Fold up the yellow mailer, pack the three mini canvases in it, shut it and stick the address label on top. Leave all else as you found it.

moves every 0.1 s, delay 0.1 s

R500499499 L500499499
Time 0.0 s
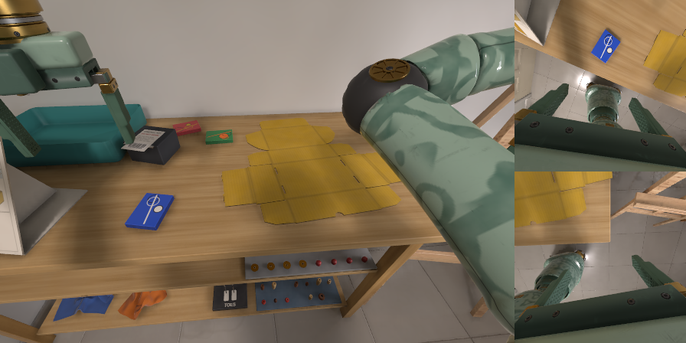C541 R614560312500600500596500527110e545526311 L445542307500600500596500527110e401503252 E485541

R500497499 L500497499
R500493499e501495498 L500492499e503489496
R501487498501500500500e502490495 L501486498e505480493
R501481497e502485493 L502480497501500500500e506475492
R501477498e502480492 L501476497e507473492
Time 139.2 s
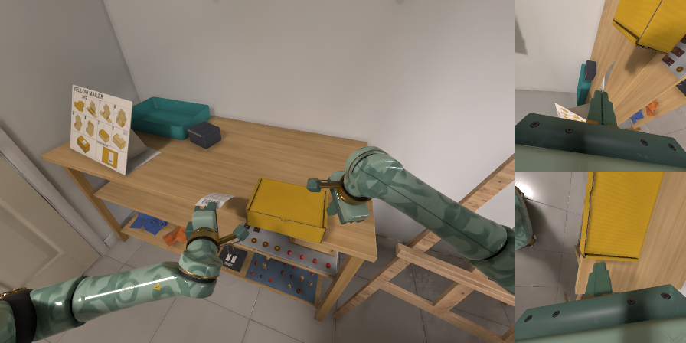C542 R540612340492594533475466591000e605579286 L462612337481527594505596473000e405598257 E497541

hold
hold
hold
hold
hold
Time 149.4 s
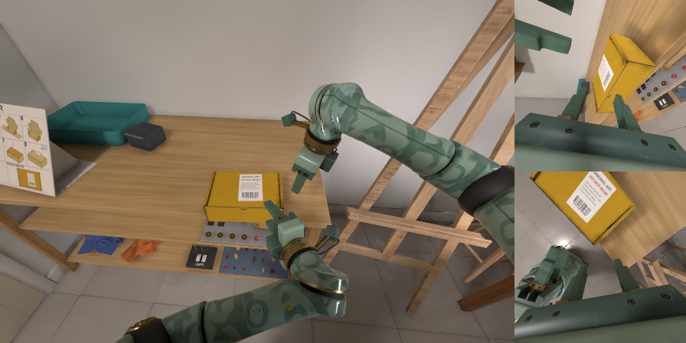C543 R532596337487599510551498586050e602564303 L514609326464528589510596474050e464605256 E489543

done
